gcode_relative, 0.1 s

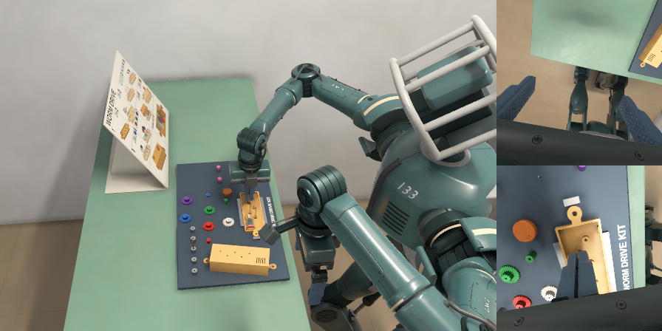R 405 -269 49, 0 -1 -100, -100 -1 0, 1. L 359 208 327, 0 0 -100, 0 -100 0, 110. Base. Camera 544 720 1047, -10 -74 -66, -99 11 2

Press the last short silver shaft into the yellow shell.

T1 G91 G1 X0.0 Y0.0 Z-1.5 A0.0 B0.0 C0.0 S0.4
